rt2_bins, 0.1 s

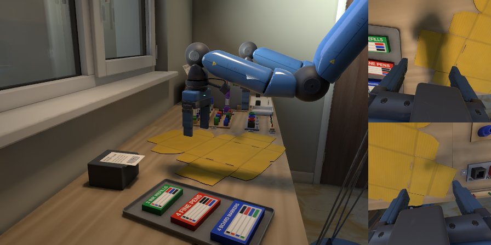R 549 -65 160, 0 0 -100, 35 -94 0, 91. L 555 348 155, 0 0 -100, -4 -100 0, 87. Base. Camera 139 1096 414, 51 -82 -27, -85 -53 1

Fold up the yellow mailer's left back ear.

0 129 139 126 128 129 155 24 146 121 124 128 128 125 126 128 128 128
